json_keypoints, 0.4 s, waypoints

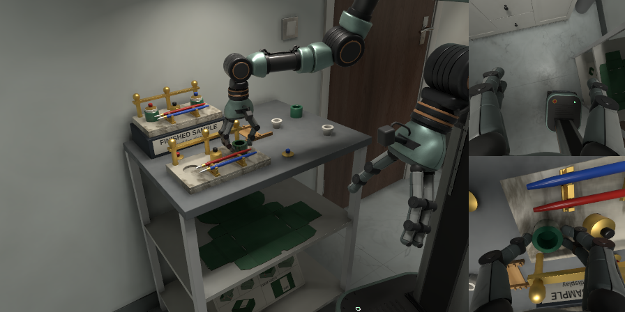R 497 -322 53, 2 -1 -100, 99 14 2, 46, tips 0 -32 145, 12 30 146, -12 31 146. L 431 241 171, 42 0 -91, 0 -100 0, 126, tips 0 75 145, 12 -74 147, -12 -74 147. Base. Camera 782 636 534, -24 -85 -46, -95 30 -6
{"right": {"points": [494.4, -321.2, 173.3, 464.7, -326.7, 52.7, 529.8, -317.7, 54.1], "thumb": [0.0, -32.1, 145.0], "index": [11.5, 30.2, 146.2], "middle": [-11.5, 31.2, 146.5]}, "left": {"points": [380.7, 241.1, 280.3, 431.0, 167.7, 171.6, 431.1, 313.8, 171.2], "thumb": [0.0, 75.1, 145.4], "index": [11.5, -74.1, 146.5], "middle": [-11.5, -74.1, 146.5]}, "base": [0.0, 0.0, 0.000]}

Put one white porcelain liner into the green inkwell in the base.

{"right": {"points": [493.8, -321.0, 175.4, 461.0, -327.0, 54.7, 532.4, -317.2, 56.3], "thumb": [0.0, -34.5, 145.0], "index": [11.5, 34.2, 146.2], "middle": [-11.5, 33.1, 146.4]}, "left": {"points": [380.4, 241.0, 280.5, 430.7, 167.6, 171.9, 430.8, 313.7, 171.4]}, "base": [0.0, 0.1, 0.000]}
